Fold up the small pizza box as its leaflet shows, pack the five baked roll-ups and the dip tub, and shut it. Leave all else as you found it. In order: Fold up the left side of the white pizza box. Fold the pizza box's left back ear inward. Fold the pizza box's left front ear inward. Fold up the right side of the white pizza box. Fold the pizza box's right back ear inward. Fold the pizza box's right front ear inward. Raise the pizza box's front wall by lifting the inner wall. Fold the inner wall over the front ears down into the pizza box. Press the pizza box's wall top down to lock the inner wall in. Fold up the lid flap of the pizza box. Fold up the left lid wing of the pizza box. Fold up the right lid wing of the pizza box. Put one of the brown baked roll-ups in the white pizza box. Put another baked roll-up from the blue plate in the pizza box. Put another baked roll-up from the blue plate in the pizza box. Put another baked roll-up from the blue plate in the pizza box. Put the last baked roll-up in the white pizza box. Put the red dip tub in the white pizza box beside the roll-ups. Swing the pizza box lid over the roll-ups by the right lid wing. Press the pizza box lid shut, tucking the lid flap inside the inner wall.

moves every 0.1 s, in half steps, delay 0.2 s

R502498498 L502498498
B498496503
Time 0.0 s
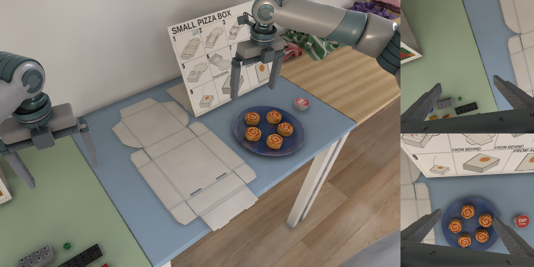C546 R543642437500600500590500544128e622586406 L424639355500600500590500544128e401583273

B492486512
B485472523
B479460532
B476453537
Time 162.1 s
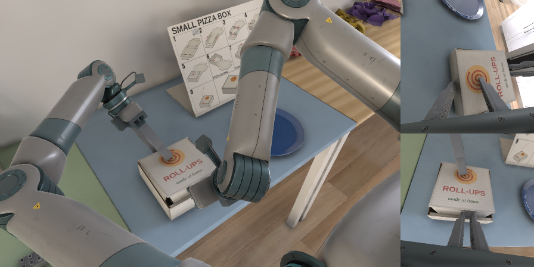C546 R504654356477584550585493552013e544560394 L478658385558577475546443432059e429609318

R519456505486494498500 L503506493
R507452515477494496500 L503506493
R484466527471494495500
R467492536470496491500 L504506497
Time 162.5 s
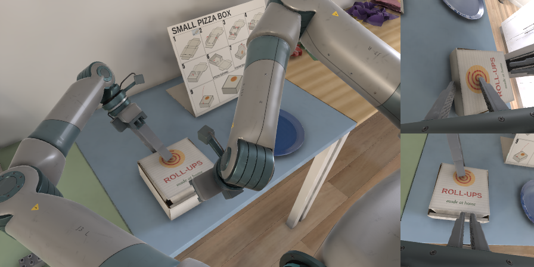C546 R505650357476586545584495554013e548558398 L478658385559577475546443432058e429609317

R467514536474496490500
R478528524483498493500 L502506498
R488534512489500496500 L502506498
R497530505
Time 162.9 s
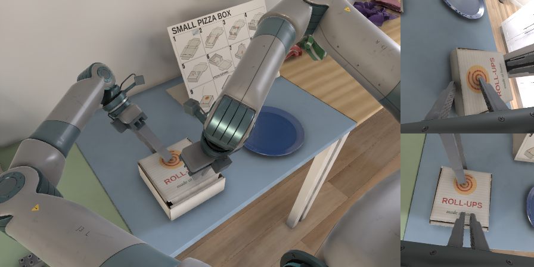C546 R500649363481594528582500557013e560562409 L478659384559577475546443432058e428610317

R500526502
R502518500
R502512498 L504502497
hold
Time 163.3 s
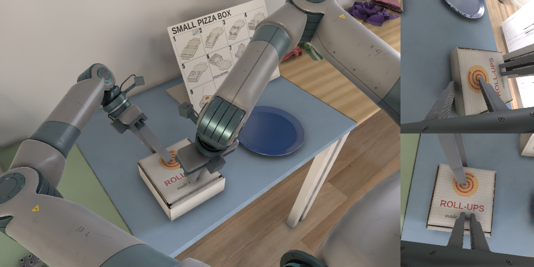C546 R499655364482595525583500556013e560567412 L478659384559577475546443432058e428610317

hold
hold
R504474499500500500540e508480499 L504472497500500500503
R506446501500500500540e518462501 L499446496
R522418509500500500533e537446506 L488418486
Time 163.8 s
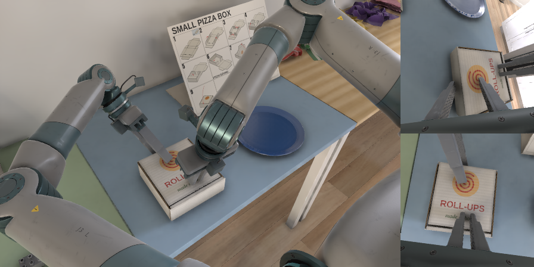C546 R499656364482595525583500556013e560568412 L478659384559577475546443432058e428610316

R544412519e560446519 L471412468
R572424533e584454533 L445424448
R593442546e604466544 L428440431
R606456552 L416454420
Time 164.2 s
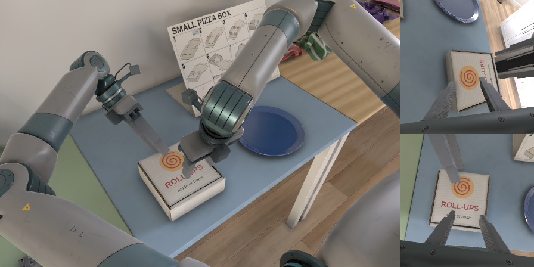C546 R502644366482595525582500557060e566560412 L475648382559577475547443432061e426604314

R608462551 L416460418e467468422
R601464546 L423464425498500500500e472460430
R588470540 L435468436
R557482527 L459480458
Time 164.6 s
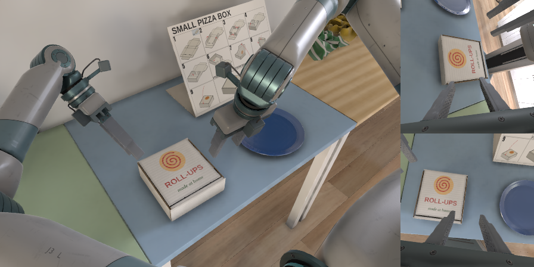C546 R519635374482595525582501557060e586554420 L461639369559577476547443432061e420599301

hold
hold
R502498500 L502498500
hold
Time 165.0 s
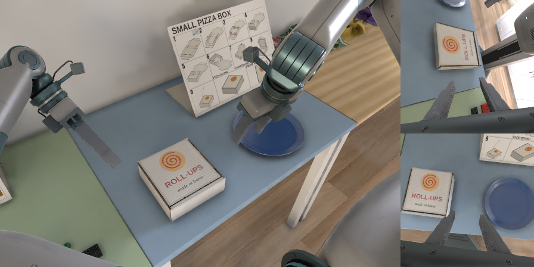C546 R531631380482595525582501557060e600552424 L452635360559577475547443433061e417595293

hold
hold
hold
L502498500
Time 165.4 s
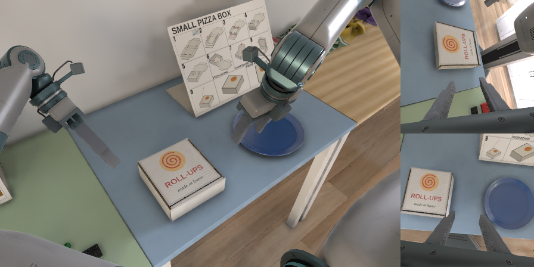C546 R531631380482595525582500557060e599552424 L452635360559577475547443433061e417595293

hold
hold
hold
hold
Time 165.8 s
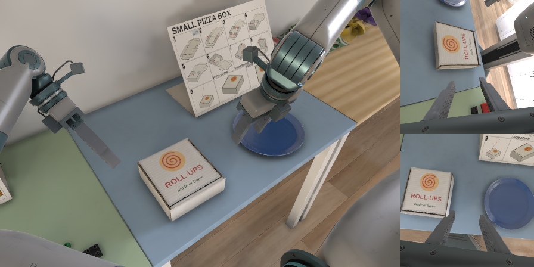C546 R530631380483595525583500557060e599552424 L452635360559577475547443433061e417595293

hold
hold
hold
hold
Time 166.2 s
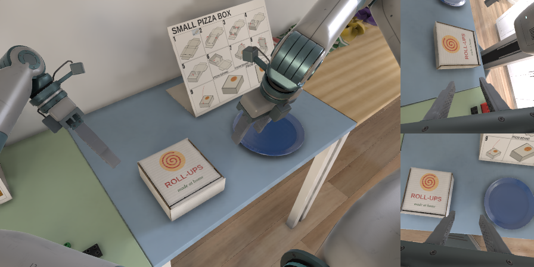C546 R530631380483595525583500557060e599552424 L452635360559577475547443433061e417595293

done
